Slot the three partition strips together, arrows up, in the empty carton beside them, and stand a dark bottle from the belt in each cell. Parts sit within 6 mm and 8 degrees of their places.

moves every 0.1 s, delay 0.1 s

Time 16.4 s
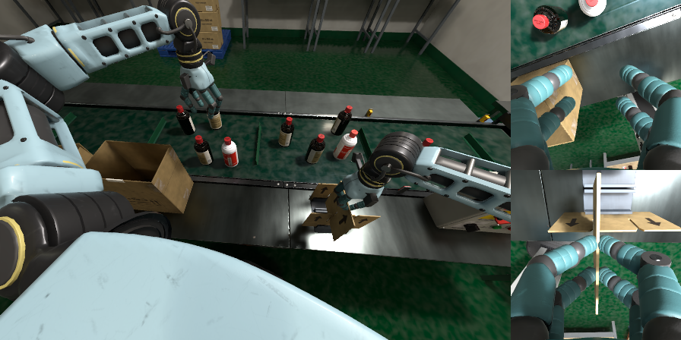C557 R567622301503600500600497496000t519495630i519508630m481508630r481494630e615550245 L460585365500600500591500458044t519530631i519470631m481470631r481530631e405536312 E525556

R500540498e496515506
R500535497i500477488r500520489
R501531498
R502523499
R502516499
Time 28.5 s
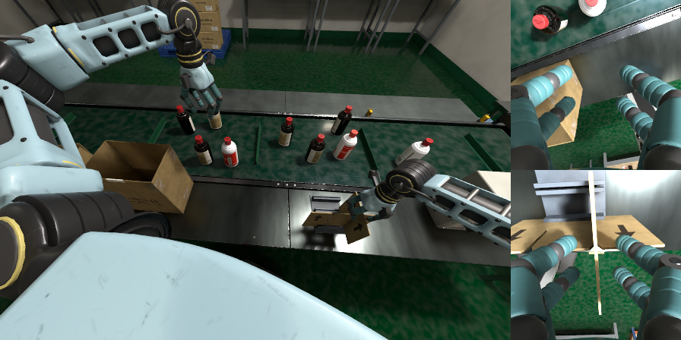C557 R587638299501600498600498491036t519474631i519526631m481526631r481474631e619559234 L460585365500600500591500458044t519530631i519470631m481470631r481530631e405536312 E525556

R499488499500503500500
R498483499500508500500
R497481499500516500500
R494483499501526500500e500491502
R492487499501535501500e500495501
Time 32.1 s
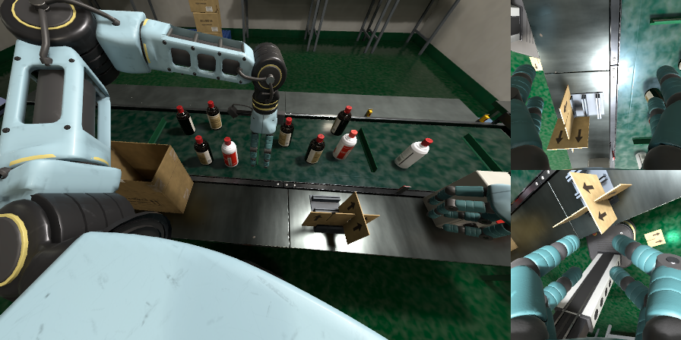C557 R606591281464591520580541456030t519477632i519523631m481523631r481477631e621550194 L509597334499600500498500600112t519566631i519435631m481434631r481566631e437525323 E525556

L531508478500460499500e534493500
L523505484500471499500
L515503490500480499500
R498499500 L507501495
L502500497499495499500
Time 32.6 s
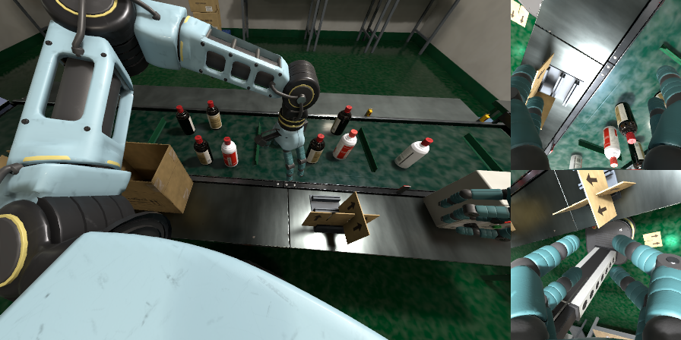C557 R607590280462591518582542462030t519477632i519523631m481523631r481477631e621549194 L520600326499600500451499587112t519566631i519435631m481434631r481566631e448522323 E525556

L499500499
L498500499500500499500
hold
hold
L499499500
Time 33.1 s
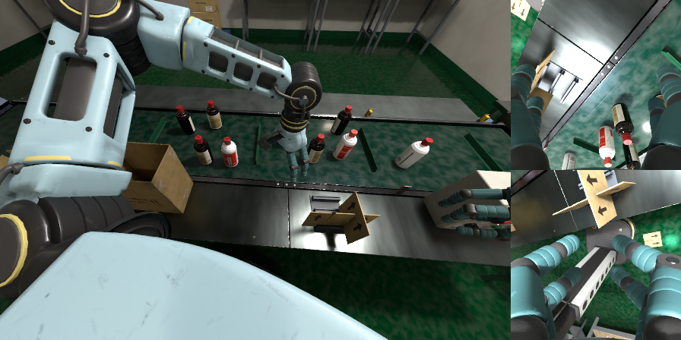C557 R607590280462591518582542462030t519477632i519523631m481523631r481477631e621549194 L521600326500600500449500586112t519566631i519435631m481434631r481566631e448522323 E525556

hold
R498499500
R497499500
hold
hold
hold
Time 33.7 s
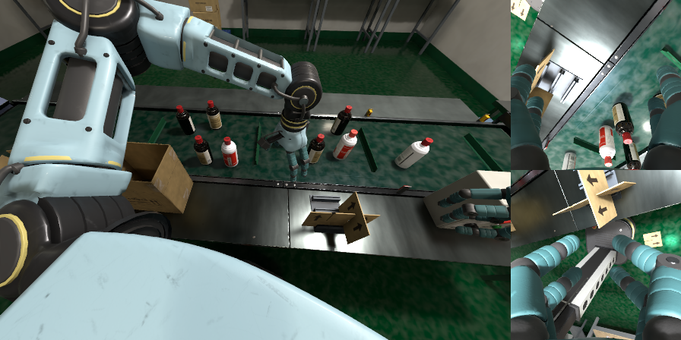C557 R607590280462591518582542462030t519477632i519523631m481523631r481477631e621549194 L521600326500600500449500586112t519566631i519435631m481434631r481566631e448522323 E525556

B499500500
B493499497
B481498493
R498499497 B466498488
B454497483
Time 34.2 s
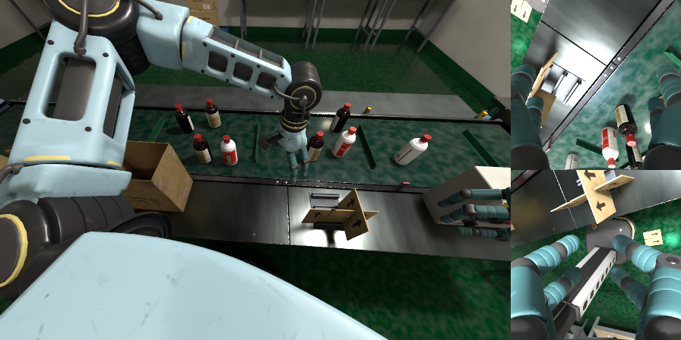C557 R606591279462591518582542462030t519477632i519523631m481523631r481477631e620549190 L520600324500600499449500586112t519566631i519435631m481434631r481566631e446522320 E525556

B446496480
B441496478
B439496478
B441496478
B447497480
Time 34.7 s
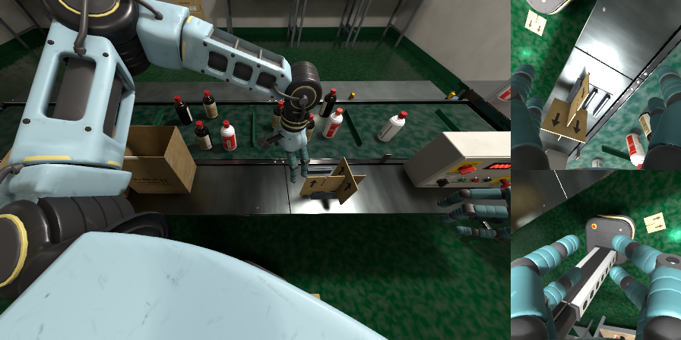C556 R607590280462591518582542462030t519477632i519523631m481523631r481477631e622549199 L521600326500600500449500586112t519566631i519435631m481434631r481566631e448522327 E525556

B457497484
B468498488
B482499493
B493497495
B496490490
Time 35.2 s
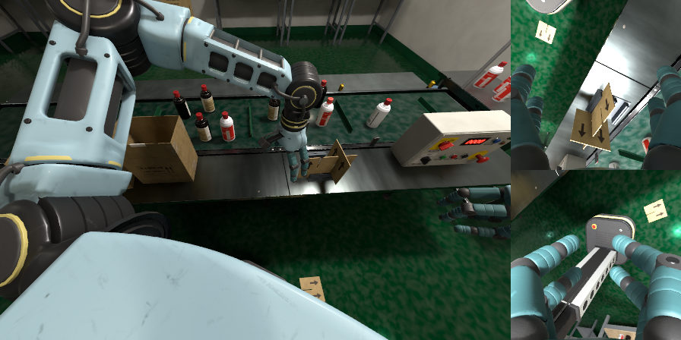C556 R607590281462591519582542462030t519477632i519523631m481523631r481477631e622550196 L521600327500600500449500586112t519566631i519435631m481434631r481566631e449522325 E525556

B492481479
B486470466
B480460455
B475453447
B473448441
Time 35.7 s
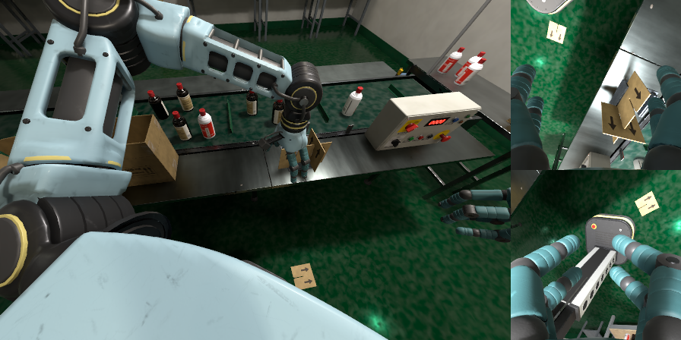C557 R607590279462591518582542462030t519477632i519523631m481523631r481477631e620549197 L521600325500600500449500586112t519566631i519435631m481434631r481566631e444522323 E525556

L499500500 B472446437
B471445437
B472447439
B474450443
B477456449
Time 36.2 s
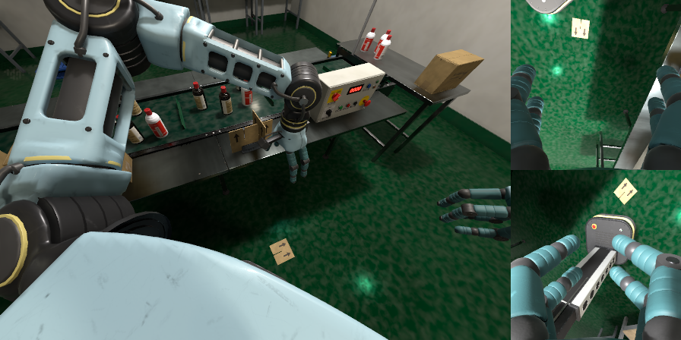C557 R606590280462590518582543462030t519477632i519523631m481523631r481477631e620549194 L521600326500600500449500586112t519566631i519435631m481434631r481566631e446522323 E525556

B481464458
B487473470
B492484482
hold
hold
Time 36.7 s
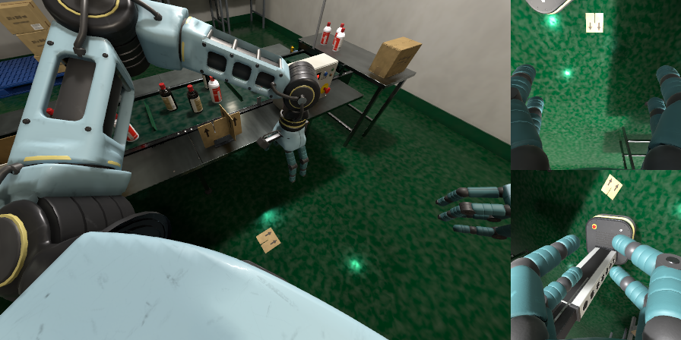C556 R606590281461590518582543462030t519477632i519523631m481523631r481477631e620550196 L520600327500600500449500586112t519566631i519435631m481434631r481566631e446522325 E525556

hold
hold
hold
hold
hold
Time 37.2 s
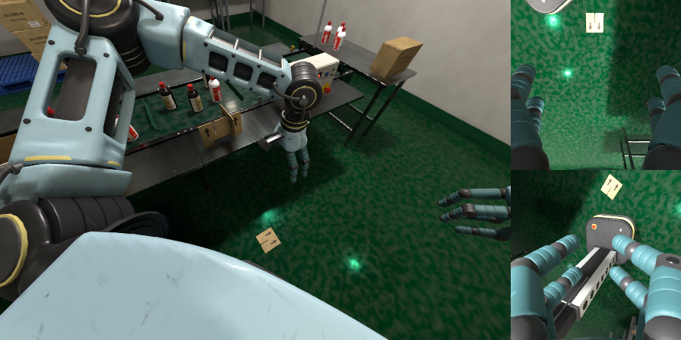C557 R607590280462591518582543462030t519477632i519523631m481523631r481477631e621549194 L521600326500600500449500586112t519566631i519435631m481434631r481566631e447522324 E525556

hold
hold
hold
hold
hold
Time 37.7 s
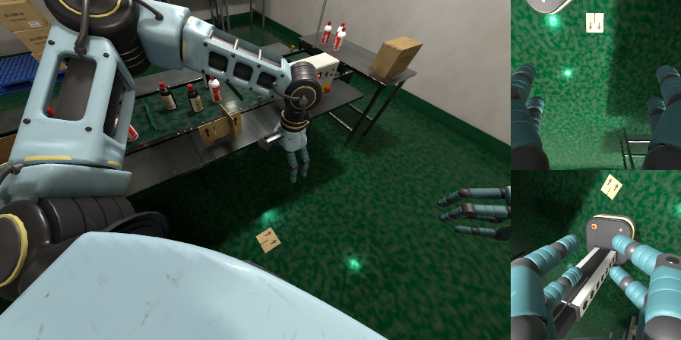C557 R607590280462591518582542462030t519477632i519523631m481523631r481477631e621549194 L521600326500600500449500586112t519566631i519435631m481434631r481566631e448522323 E525556

R499500499 L499501499
R498503500e500504502 L498504500e501505500
R498507500e500508502 L498508500e500509500
R498512500e500513502 L498512500e500514500
R499516499e500517501 L499516499e501517500
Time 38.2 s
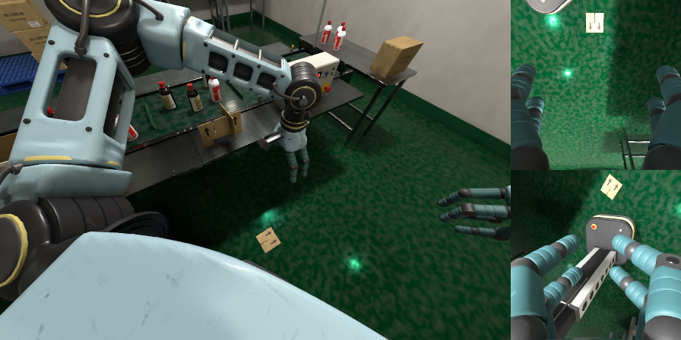C557 R607590280462591518582542462030t519477632i519523631m481523631r481477631e621549194 L521600326500600500449500586112t519566631i519435631m481434631r481566631e448522323 E525556

R499520499e500522501 L499520499e501521500
R499524499e500525501 L499524499e501525501
R498528499e500526501 L498528500e501527501
R498530500e500526501 L498530500e501528501
R498529500e500527501 L498530500e501528501
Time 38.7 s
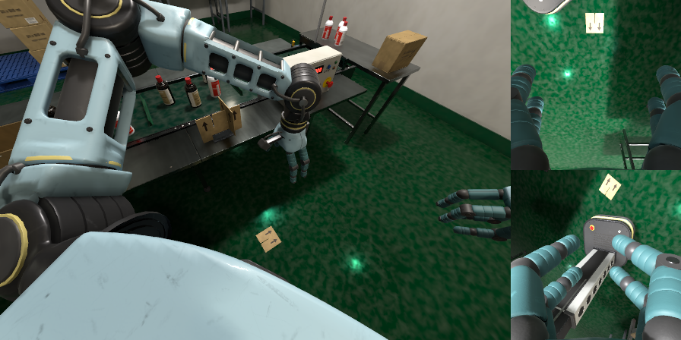C557 R607592280462591518582542462030t519477632i519523631m481523631r481477631e621550194 L521601326500600500449500586112t519566631i519435631m481434631r481566631e448523324 E525556

R499526499e500526501 L498527499e501527501
R499524499e500525501 L499525499e501526501
R499522499e500524501 L499522499e501524500
R499523499e500524502 L499523499e501525500
R498525500e500525502 L498524500e501526500
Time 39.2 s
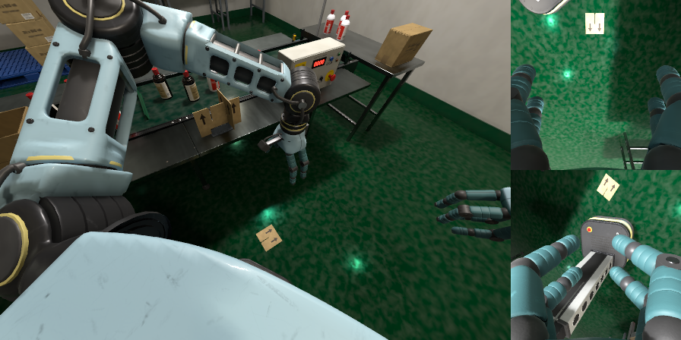C557 R607592280462591518582542462030t519477632i519523631m481523631r481477631e621550194 L521602326500600500449500586112t519566631i519435631m481434631r481566631e448523324 E525556

R498526500e500526502 L498526500e501527500
R498525500e500527502 L498526500e500527500
R499525499e500527501 L499526499e501527500
R499527499e500527501 L499527499e501528501
R499525499e500526501 L499525499e501526500
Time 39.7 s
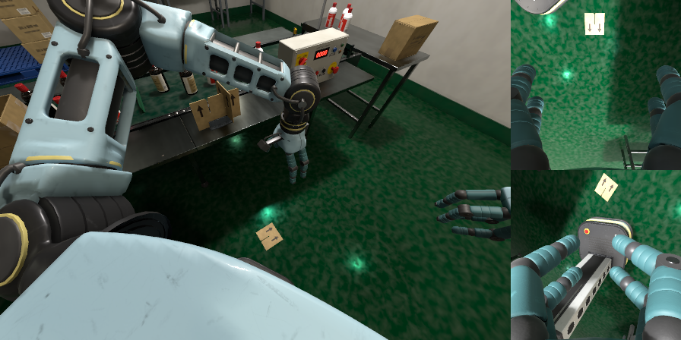C557 R607592280462591518582542462030t519477632i519523631m481523631r481477631e621550194 L521602326500600500449500586112t519566631i519435631m481434631r481566631e448523324 E525556

R499525499e500526501 L499525500e501526500
R499524500e500526501 L499524500e500526500
R498526499e500526501 L499526499e501527501
R498524500e500525502 L498524499e500526500
R499525499e500526501 L498526499e500526500
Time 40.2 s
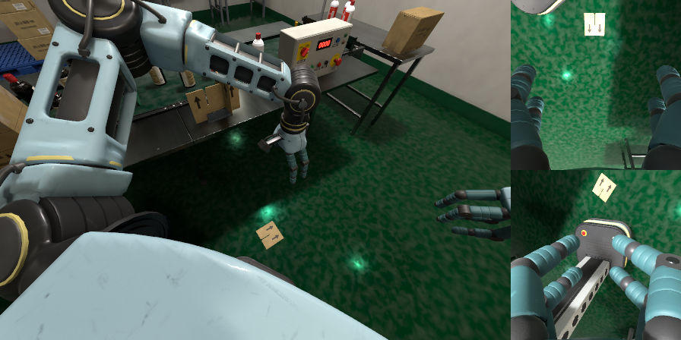C557 R607592280462591518582542462030t519477632i519523631m481523631r481477631e621550194 L521602326500600500449500586112t519566631i519435631m481434631r481566631e448523324 E525556

R499525500e500526501 L499526500e501527500
R499526499e500527501 L499526500e501527500
R499526500e500527501 L499526500e501528500
R499526500e500528501 L499527499e500528500
R499526500e500528502 L499527499e500529500
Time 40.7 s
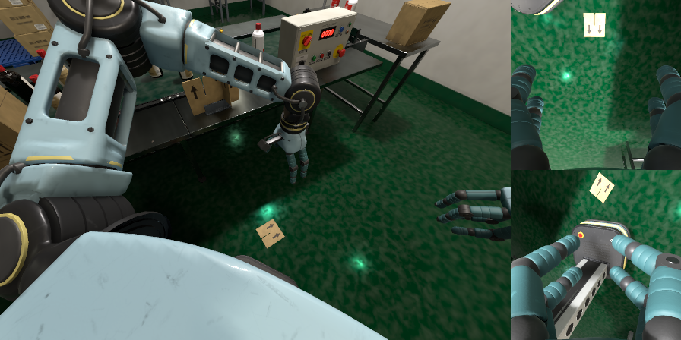C557 R607592281462591518582542462030t519477632i519523631m481523631r481477631e621549194 L521601326500600500449500586112t519566631i519435631m481434631r481566631e448523324 E525556

R498527499e500528501 L499528499e501529501
R498525499e500527501 L499526500e500527500
R499526499e500527501 L498526500e500527500
R499526500e500527501 L498526500e500527500
R499526500e500527501 L499526499e500527500
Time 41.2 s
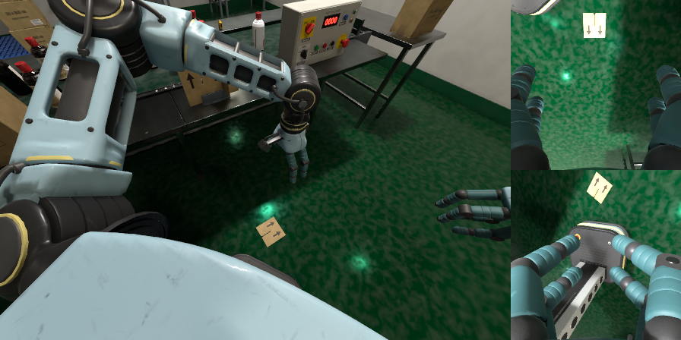C557 R607592280462591518582542462030t519477632i519523631m481523631r481477631e621550194 L521601326500600500449500586112t519566631i519435631m481434631r481566631e448523324 E525556

R499526500e500527501 L499527499e501528500
R499527499e500528501 L499527499e501528500
R499528499e500528501 L499528500e501529501
R499526499e500527501 L499527500e501527501
R499523500e500525501 L499524500e500525500
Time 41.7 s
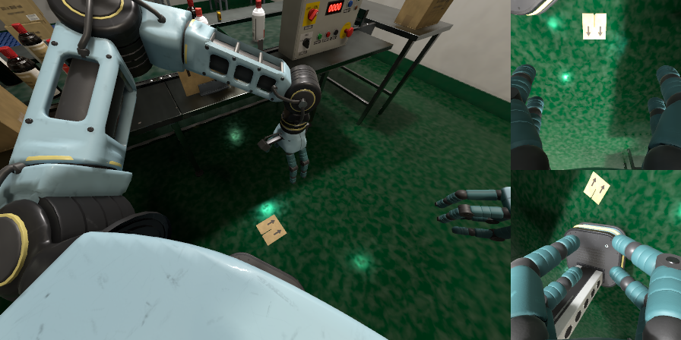C557 R607592280462591518582542462030t519477632i519523631m481523631r481477631e621550194 L521602326500600500449500586112t519566631i519435631m481434631r481566631e448523324 E525556

R499520500e500525502 L499520500e500524499
R499515500e500522502 L499515499e499521499
R499511499e500516502 L499511499e500515500
R498506499 Le500508500
L499503500
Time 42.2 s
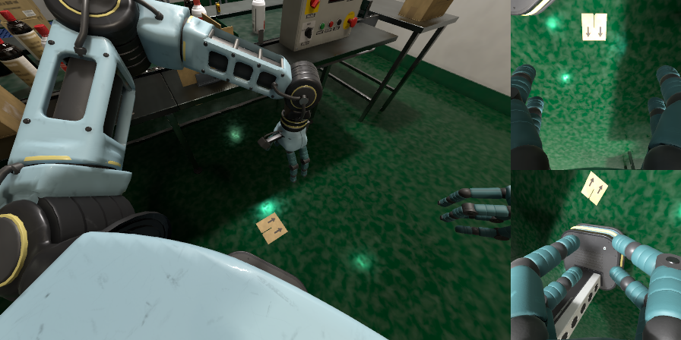C557 R607590280462591518582542462030t519477632i519523631m481523631r481477631e621549194 L521600326500600500449500586112t519566631i519435631m481434631r481566631e448522323 E525556

hold
R499500500
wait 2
R499501500 L499501499
R499503500e500502501 L499503499e501504500
R499507499e500506501 L499507499e501508500
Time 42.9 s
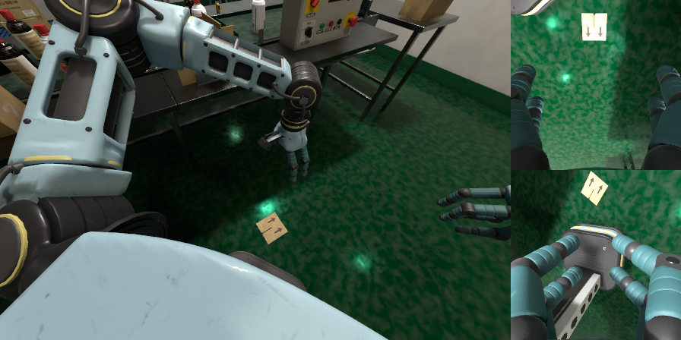C557 R607591281462591518582542462030t519477632i519523631m481523631r481477631e621550195 L521600326500600500449500586112t519566631i519435631m481434631r481566631e448522323 E525556

R499510499e500511501 L499512500e500513500
R499515499e500516501 L499516500e500517500
R499519500e500521501 L499520500e500521500
R499524500e500525501 L499523500e500524500
R499527500e500527501 L499527499e501527501
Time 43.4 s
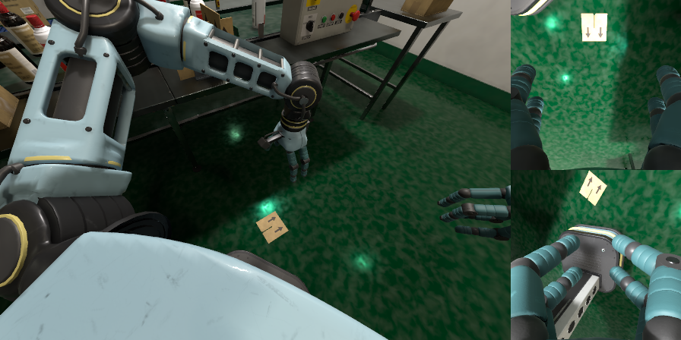C557 R607590281462591518582542462030t519477632i519523631m481523631r481477631e621549194 L521600326500600500449500586112t519566631i519435631m481434631r481566631e448522323 E525556

R499531500e500527501 L499531499e502529502
R499530500e500526500 L499531499e502528502
R499527499e500524500 L499528500e501526501
R499525499e500524500 L499525500e501525500
R499524499e500525501 L499524500e500525500
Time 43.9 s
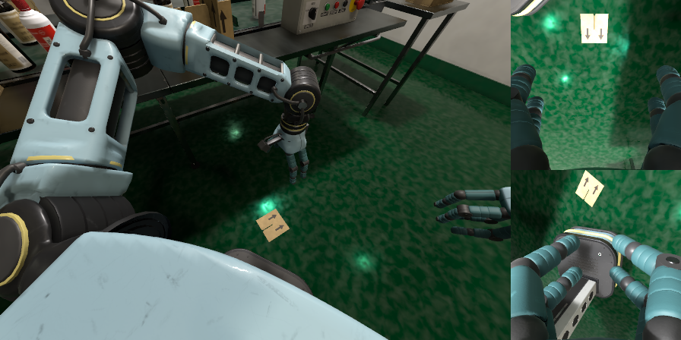C557 R607592280462591518582542462030t519477632i519523631m481523631r481477631e621550194 L521602326500600500449500586112t519566631i519435631m481434631r481566631e448523324 E525556

R499523500e500525501 L499523500e500525500
R499524500e500525501 L499524500e500525500
R499523500e500525501 L499524500e500525500
R499525499e500525501 L499525499e501526500
R500524499e500526501 L499525499e500526500
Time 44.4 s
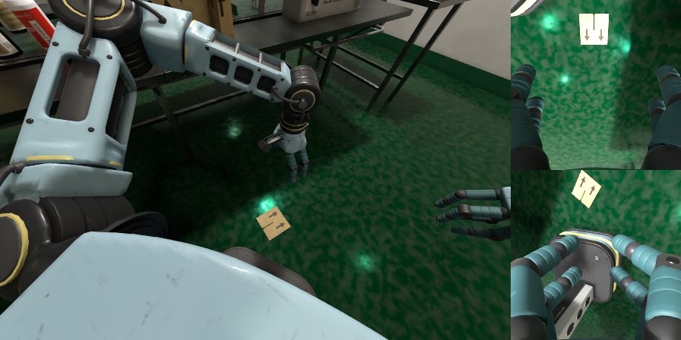C557 R607592281462591518582542462030t519477632i519523631m481523631r481477631e621550194 L521602326500600500449500586112t519566631i519435631m481434631r481566631e448523324 E525556

R500526500e500526501 L499526499e501527500
R499525500e500527501 L499526500e500527500
R499526500e500527501 L499527500e501528500
R499527499e500528501 L499527500e501528500
R499527499e500528501 L499527500e500528500
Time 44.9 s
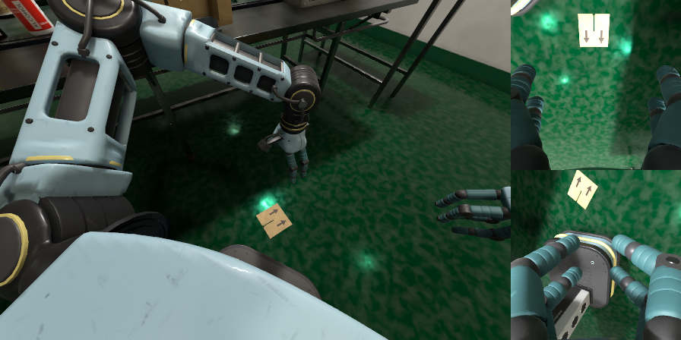C557 R607592281462591518582542462030t519477632i519523631m481523631r481477631e622549194 L521602326500600500449500586112t519566631i519435631m481434631r481566631e448523324 E525556

R499527500e500528501 L499527500e500528500
R499527500e500528501 L499528500e501529501
R499526500e500527501 L500526499e501528501
R499525499e500526501 L500525499e501526500
R499525500e500526501 L499525499e500526500
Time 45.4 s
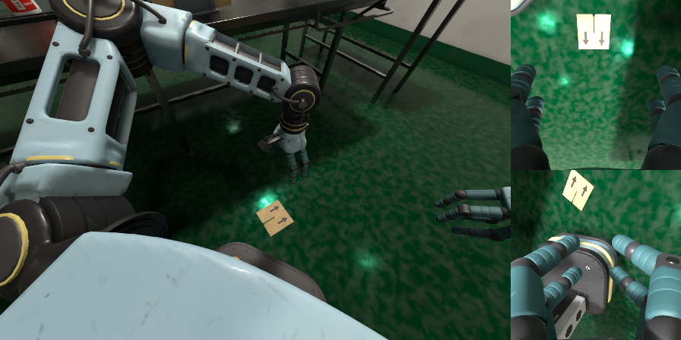C557 R607592281462591518582542462030t519477632i519523631m481523631r481477631e622550194 L521602326500600500449500586112t519566631i519435631m481434631r481566631e448523324 E525556

R500526500e500526501 L499526500e500527500
R500526500e500527501 L499527500e500528500
R499526500e500528501 L499527500e501528500
R499527499e500528501 L499527500e501528500
R499526499e500528501 L499526500e500528500
